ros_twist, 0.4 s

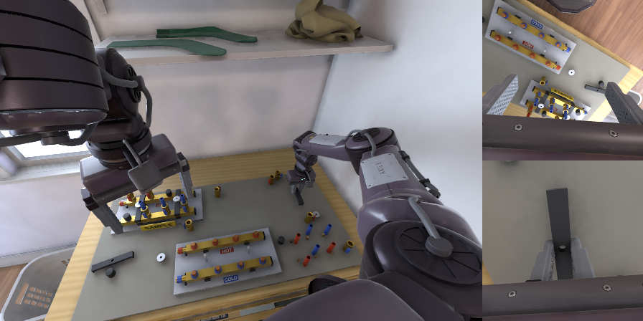R 456 -591 56, 0 -1 -100, 46 89 -1, 20. L 374 -45 477, 0 0 -100, 0 100 0, 110. Base. Camera 126 -52 765, 61 -42 -67, -57 -82 0

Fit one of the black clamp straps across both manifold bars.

right_twist: {linear: {x: -0.056, y: 0.212, z: 0.145}, angular: {x: 0.00, y: -0.01, z: 0.03}}
right_gripper: {position: 0.000}
left_twist: {linear: {x: -0.002, y: 0.000, z: 0.000}, angular: {x: 0.00, y: 0.00, z: 0.00}}
left_gripper: {position: 0.110}
cmd_vel: {linear: {x: 0.000, y: 0.000}, angular: {z: 0.000}}
